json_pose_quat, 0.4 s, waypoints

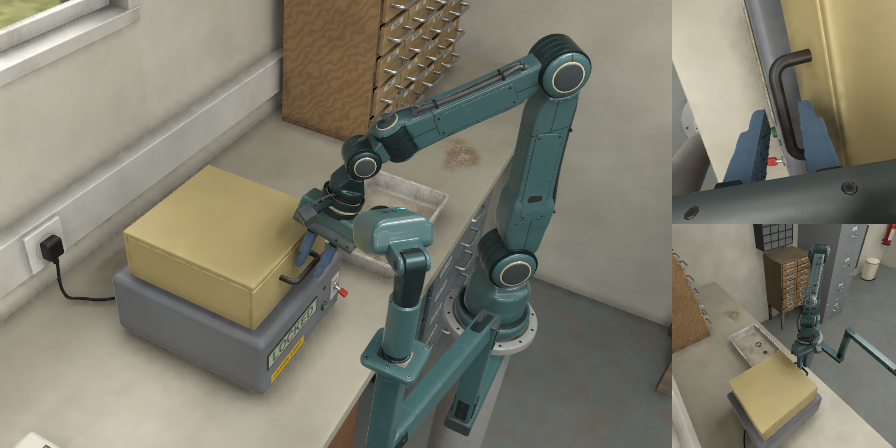R 277 216 211, 24 20 -95, 97 0 24, 25. Camera -130 997 999, 33 -71 -62, -88 -47 6
{"arm": {"position": [0.277, 0.216, 0.211], "rotation": [0.014, 0.690, 0.706, 0.158], "gripper": 0.025}}

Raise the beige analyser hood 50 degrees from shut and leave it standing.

{"arm": {"position": [0.282, 0.220, 0.194], "rotation": [0.014, 0.690, 0.706, 0.159]}}
